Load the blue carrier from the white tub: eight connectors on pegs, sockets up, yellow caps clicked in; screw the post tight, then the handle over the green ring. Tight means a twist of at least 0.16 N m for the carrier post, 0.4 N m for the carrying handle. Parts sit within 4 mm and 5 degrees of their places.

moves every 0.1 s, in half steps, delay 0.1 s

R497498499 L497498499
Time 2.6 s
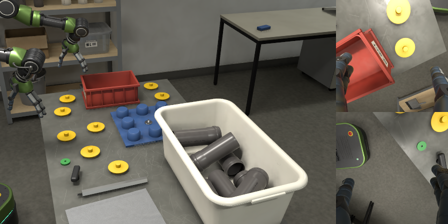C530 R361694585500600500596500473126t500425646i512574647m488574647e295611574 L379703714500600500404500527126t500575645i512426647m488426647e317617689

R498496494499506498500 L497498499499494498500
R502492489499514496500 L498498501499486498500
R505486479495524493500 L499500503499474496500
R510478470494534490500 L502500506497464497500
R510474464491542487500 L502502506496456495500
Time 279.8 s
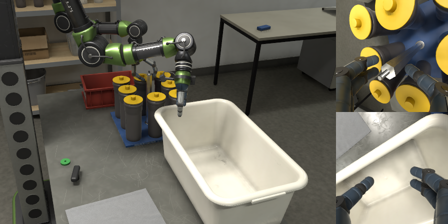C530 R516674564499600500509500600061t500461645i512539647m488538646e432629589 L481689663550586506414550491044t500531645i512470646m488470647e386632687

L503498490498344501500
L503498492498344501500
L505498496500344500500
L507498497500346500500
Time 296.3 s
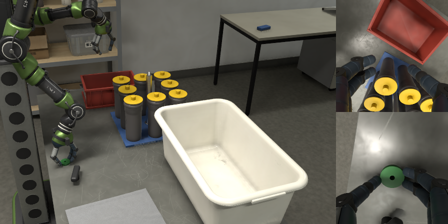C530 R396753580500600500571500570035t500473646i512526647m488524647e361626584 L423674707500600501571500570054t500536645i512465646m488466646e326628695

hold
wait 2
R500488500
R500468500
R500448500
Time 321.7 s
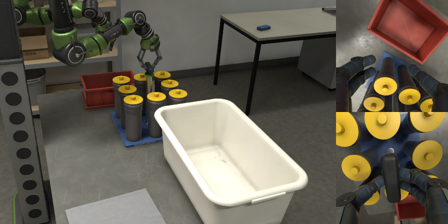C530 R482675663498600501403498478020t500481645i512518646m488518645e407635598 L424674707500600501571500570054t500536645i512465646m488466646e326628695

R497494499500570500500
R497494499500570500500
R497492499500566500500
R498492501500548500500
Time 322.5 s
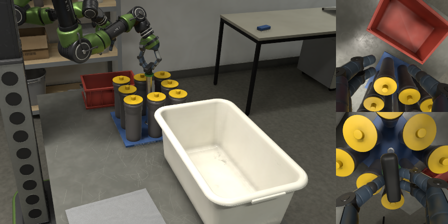C530 R482675663499600502407498536020t500481645i512518646m488518646e411634604 L424674707500600501571500570054t500536645i512465646m488466646e325628695

hold
R496494500t500512496i500490497m500490497
R495494498t500499500i500499500m500499500
Rt500498500i500501500m500501500
R492494497t500498500i500503500m500503500
R484496493t500498500i500504500m500504500
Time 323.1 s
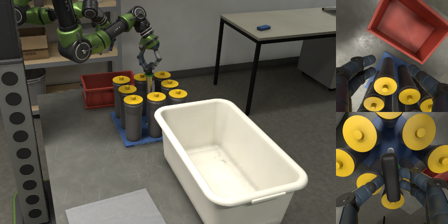C530 R482675663499600502407498536023t500478645i512519647m488519646e411633604 L424674707500600501571500570054t500536645i512465646m488466646e325628695

R477498490t500493500i500509500m500508500
R468498484t500483499i500516500m500516500
R461498483t500473498i500523500m500523500
R459498482t500466497i500526500m500526500
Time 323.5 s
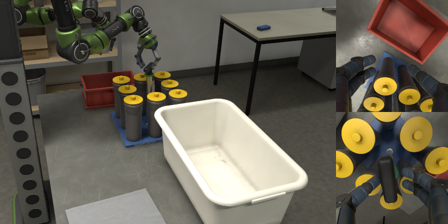C530 R479674662499600502407498537047t500466645i512530647m488530646e408634601 L424674707500600501571500570054t500536645i512465646m488466646e326628695

R459496483t500481499m500519500
R459496483501498502500t500494501
R454496488501494502500t500503502
R442498499501492504500t500504501
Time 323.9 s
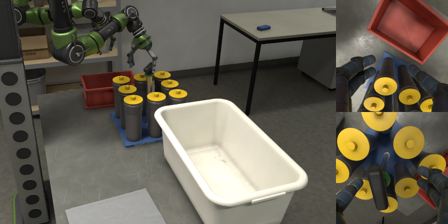C530 R472674659498600502407498536092t500443645i512552647m488552647e405635597 L424674707500600501571500570054t500536645i512465646m488466646e326628695

R431498516501492504500
R433498538502492506500
R446496559502490506500t500504501
R477496573502490506500t500505501
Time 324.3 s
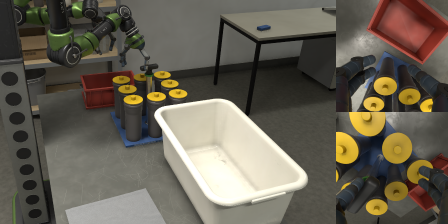C530 R464674661497600502405496532092t500443645i512552647m488552646e403635595 L424674706500600501571500570054t500536645i512465646m488466646e326628695

R507496579502490506500
R540498566502490506500t500504500
R565498546502490506500
R580498512502490506500
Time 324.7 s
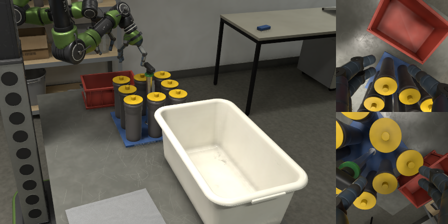C530 R462673673494600503404493528087t500449646i512552647m488553646e407634603 L424674707500600501571500570054t500536645i512465646m488466646e326628695

R581496482502490506500t500498500
R568496448503492503500t500496500
R549496426503492503500t500495500
R516498413503492503500t500494500
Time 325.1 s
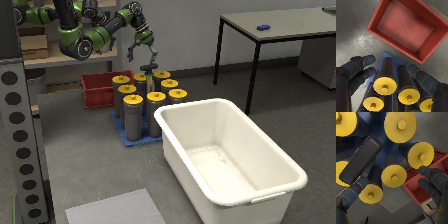C530 R475673673490599503403490522085t500450646i512552647m488553646e412633607 L424674707500600501571500570054t500536645i512465646m488466646e326628695

R484496410501492504500
R453498424501492504500t500496499
R429498444501492504500t500498499
R419498478501492504500
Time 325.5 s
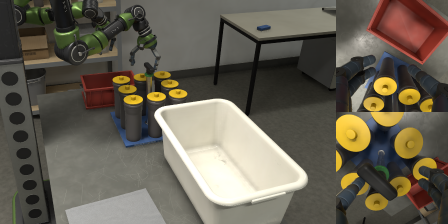C530 R474672659488599505402487517092t500443645i512552647m488553646e405635596 L424674707500600501571500570054t500536645i512465646m488466646e326628695

R417498508500490506500t500502500
R432496541500490506500t500504501
R453496563502490506500t500505501
R484496577502492506500t500506501
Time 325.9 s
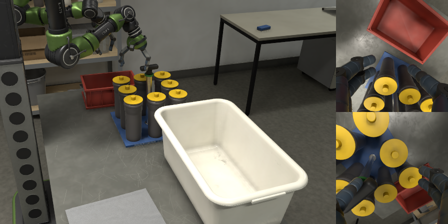C530 R463672659485599504402485512094t500441644i512552647m488553646e402635593 L424674706500600501571500570054t500536645i512465646m488466646e326628695

R515498578502492506500t500506501
R546496564502490506500
R569498540502490506500
R582498507504490505500
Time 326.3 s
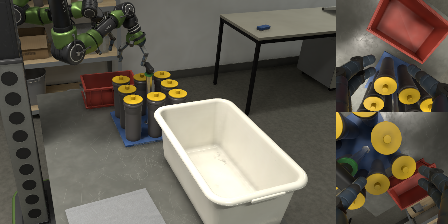C530 R464672671482598504402482507086t500449646i512552647m488553646e409634603 L424674707500600501571500570054t500536645i512465646m488466646e326628695

R582498475504490505500t500498500
R566498443503492503500t500496500
R547498426501492504500t500495499
R523498438t500495499
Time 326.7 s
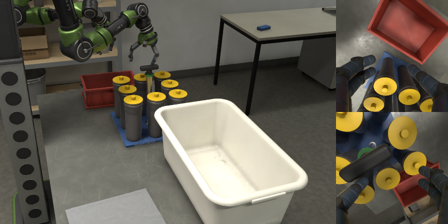C530 R475672670479598505402479502085t500450646i512552647m488553646e413633605 L424674707500600501571500570054t500536645i512465646m488466646e326628695

R508498460t500495499
R502498482
hold
hold
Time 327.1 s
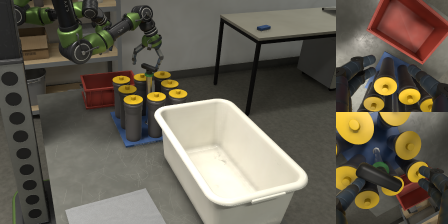C530 R478672662478597505402478500091t500444645i512552647m488553646e412634602 L424674707500600501571500570054t500536645i512465646m488466646e326628695

hold
R485498472501498502500t500501500
R467498448503494501500
R443498441501492504500
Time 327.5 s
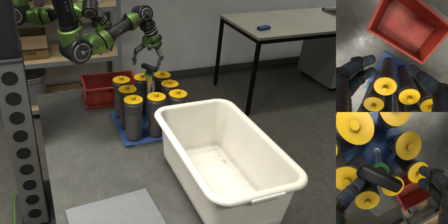C530 R478672660477597504403478499092t500444645i512552647m488553646e410634600 L424674707500600501571500570054t500536645i512465646m488466646e326628695

R426498453501492504500t500503501
R417496485502492506500
R420496514502492506500t500504501
R436498546502490506500t500505501
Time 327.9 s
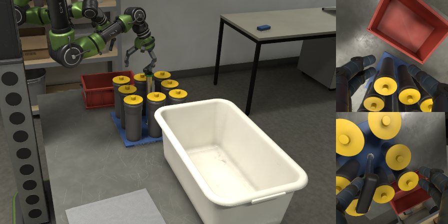C530 R467671654476597505403476494092t500443645i512552647m488553646e402635593 L424674706500600501571500570054t500536645i512465646m488466646e326628695

R459498567502490506500
R493498578502490506500t500505500
R523498577502490506500
R553496559502490506500
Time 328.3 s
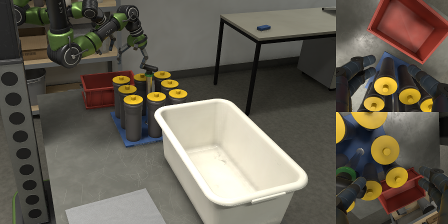C530 R461671662473596504404474490088t500448646i512552647m488553646e404635595 L424674706500600501571500570054t500536645i512465646m488466646e326628695

R574496536502490506500t500499500
R584498500504492505500t500497500
R580498469503492503500t500495500
R562498440503492503500t500494500
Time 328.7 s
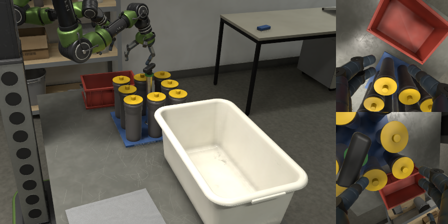C530 R472671669469595504406470484084t500451646i512552647m488553646e414633605 L424674707500600501571500570054t500536645i512465646m488466646e326628695

R539498418501492504500t500494499
R506498410501492504500t500495499
R475498413501492504500t500496499
R444498434501492504500
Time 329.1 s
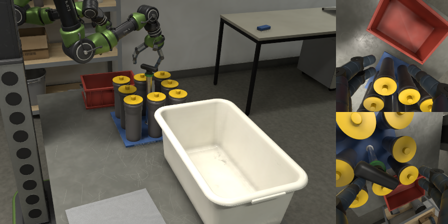C530 R478671660467594503407469480090t500445645i512552647m488553646e414633602 L424674707500600501571500570054t500536645i512465646m488466646e326628695

R426498458501492504500
R417498491500490506500t500503501
R422498521500490506500
R442498550500490506500t500506501
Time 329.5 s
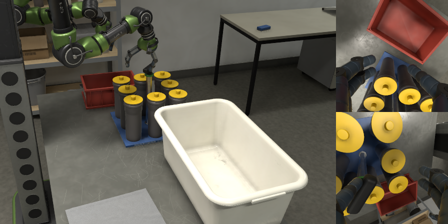C530 R467670651465594502409467475095t500441645i512552647m488553646e405635594 L424674706500600501571500570054t500536645i512465646m488466646e326628695

R465498571502490506500t500506501
R498498578502490506500t500506501
R529498575504490505500
R559498554504492505500
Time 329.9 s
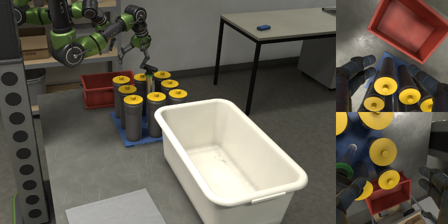C530 R462670660463593501411464470087t500448646i512552647m488553646e407635597 L424674706500600501571500570054t500536645i512465646m488466646e326628695

R578498530504492505500t500498500
R584498496502492506500t500496499
R579498465501490504500t500495499
R559498437501490504500t500494499
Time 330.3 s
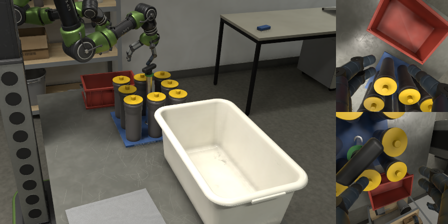C530 R474670667459591500414462465085t500450646i512552647m488553646e418632606 L424674707500600501571500570054t500536645i512465646m488466646e326628695

R537498419503492503500t500494499
R512498420501492504500
R495500436501492504500
R494504472
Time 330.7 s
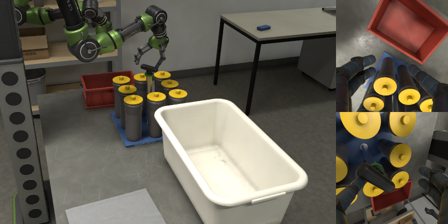C530 R480670657457590500417461461092t500444645i512552647m488553646e419632603 L424674707500600501571500570054t500536645i512465646m488466646e326628695

R500512506
R509518535t500502501
R515524550t500503501
R516522552
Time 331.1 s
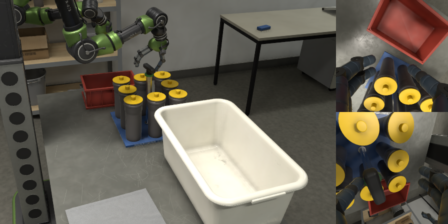C530 R480671655456590499418460459092t500443645i512552647m488553646e419632603 L424674706500600501571500570054t500536645i512465646m488466646e326628695

R515520546
R510512531t500501500
hold
hold
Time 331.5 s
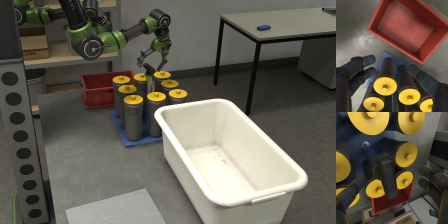C530 R483675662456590498419459459090t500445646i512552647m488553646e423631607 L424674707500600501571500570054t500536645i512465646m488466646e326628695

hold
hold
hold
Rt500508500i500492500m500491500
Rt500512500i500488500m500488500
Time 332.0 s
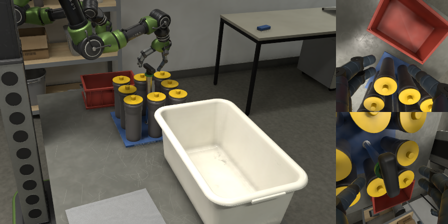C530 R483675663456590499418460459089t500446646i512552647m488552646e423631607 L424674707500600501571500570054t500536645i512465646m488466646e326628695

Rt500512500i500488500m500488500
Rt500512500i500488500m500488500
Rt500512500i500488500m500488500
Rt500512500i500488500m500488500
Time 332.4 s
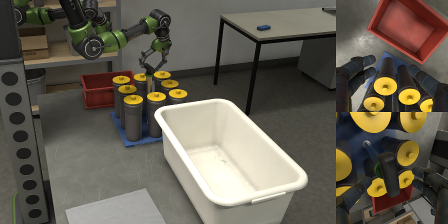C530 R483675663456590499418460459065t500458646i512540647m488540646e423631607 L424674707500600501571500570054t500536645i512465646m488466646e326628695

Rt500512500i500488500m500488500
Rt500512500i500488500m500488500
Rt500513500i500488500m500488500
Rt500513500i500488500m500488500
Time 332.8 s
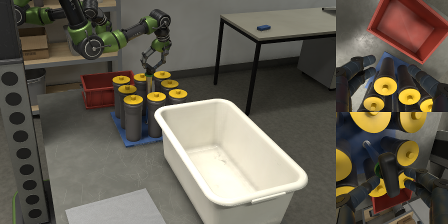C530 R483675663456590499418460459036t500473646i512526647m488526647e423631607 L424674707500600501571500570054t500536645i512465646m488466646e326628695

Rt500504499i500497499m500498499
Rt500511495i500492497m500492497
Rt500521489i500485493m500484493
Rt500525487i500481492m500480492
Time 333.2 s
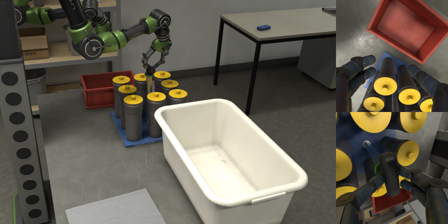C530 R483675663456590499418460459024t500479646i512520647m488521647e423631607 L424674707500600501571500570054t500536645i512465646m488466646e326628695

R497498499m500481493
Rt500524489i500480492m500480493
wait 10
R497498497500512500500
R499498496500534500500
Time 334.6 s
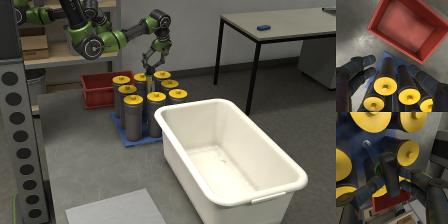C530 R483675663456590499418460459021t500481644i512519646m488519646e423631607 L424674707500600501571500570054t500536645i512465646m488466646e325628695

R498498494500556500500
R497498493500570500500
R495498493499576498500
R495498493499576498500
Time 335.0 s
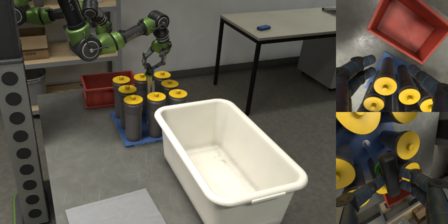C530 R483675663457590512410459483021t500481644i512519646m488520646e421632605 L424674707500600501571500570054t500536645i512465646m488466646e325628695

R496498495499576498500
R494498496498576501500
R494498496498576501500
R494498496498576501500
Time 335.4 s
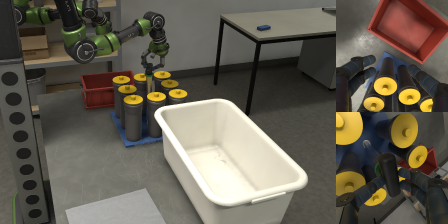C530 R483675663466590528411460521021t500481644i512518646m488519646e417633602 L424674707500600501571500570054t500536645i512465646m488466646e325628695

R494498496500576500500
R492498497500576500500
R492498497498578501500
R492498497498578501500
